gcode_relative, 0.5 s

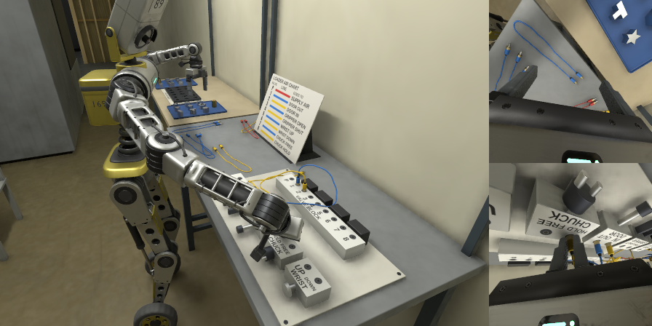R 469 -550 947, 32 52 -79, -86 52 -1, 11. L 259 441 1066, 0 0 -100, 64 77 0, 110. Base. Camera 282 -1121 1491, 12 86 -49, 99 -14 0

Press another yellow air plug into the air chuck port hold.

T1 G91 G1 X0.2 Y0.1 Z10.3 A0.0 B0.2 C-0.1 S25.3
